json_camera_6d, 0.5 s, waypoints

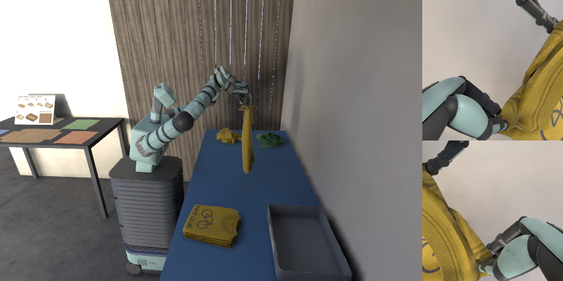R 189 -186 1270, 36 86 36, 93 -36 -6, 2, tips 13 27 105, 18 41 105, 2 42 106. L 205 -251 1410, 36 86 36, -89 20 41, 1, tips 14 -28 104, 18 -41 105, 3 -41 105. Base. Camera 848, -2 -91 -42
{"right": {"position": [0.189, -0.186, 1.270], "rotation": [-0.076, -0.358, 0.931, 0.929, -0.364, -0.064], "gripper": 0.002, "thumb": [0.013, 0.027, 0.105], "index": [0.018, 0.041, 0.105], "middle": [0.002, 0.042, 0.106]}, "left": {"position": [0.205, -0.251, 1.410], "rotation": [-0.276, 0.472, -0.837, -0.891, 0.203, 0.407], "gripper": 0.001, "thumb": [0.014, -0.028, 0.104], "index": [0.018, -0.041, 0.105], "middle": [0.003, -0.041, 0.105]}, "base": [0.000, 0.000, 0.000]}

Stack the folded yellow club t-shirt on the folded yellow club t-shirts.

{"right": {"position": [0.189, -0.207, 1.262], "rotation": [-0.069, -0.355, 0.932, 0.919, -0.387, -0.080], "gripper": 0.000, "thumb": [0.018, 0.064, 0.084], "index": [0.014, 0.015, 0.089], "middle": [0.005, 0.027, 0.097]}, "left": {"position": [0.206, -0.273, 1.403], "rotation": [-0.273, 0.478, -0.835, -0.876, 0.234, 0.421], "gripper": 0.000, "thumb": [0.018, -0.065, 0.084], "index": [0.014, -0.015, 0.089], "middle": [0.004, -0.029, 0.098]}, "base": [0.000, 0.000, 0.000]}
